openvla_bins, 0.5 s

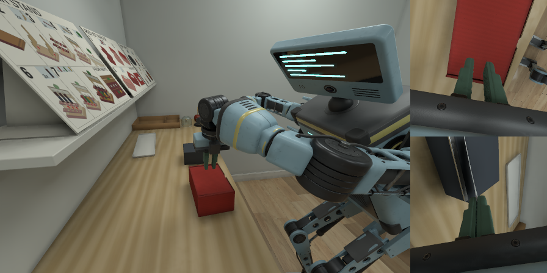R 10 -2 1012, -76 61 22, -63 -64 -43, 0. L 16 98 629, -4 86 51, 97 -8 22, 16. Base. Camera 478, -1 -93 -35

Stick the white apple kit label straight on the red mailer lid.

128 122 126 120 128 128 0 128 128 128 128 128 128 36 128 128 128
